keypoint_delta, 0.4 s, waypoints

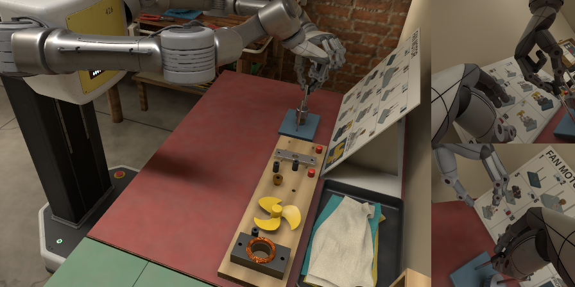R 269 559 959, 1 100 -8, 100 0 9, 6, tips 17 39 134, 25 62 135, 6 61 136, -11 46 62. L 343 558 1054, 19 69 -70, -33 72 61, 39, tips 14 -23 134, 25 -79 136, 7 -79 135, -11 -80 132. Base. Camera 677, 0 63 78, 100 -1 0

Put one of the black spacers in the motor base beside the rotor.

R500529500505499501494499500t499506498i500498500m500495498r500500500 L501499499498501502498502502t500500500m500500500 B500501500
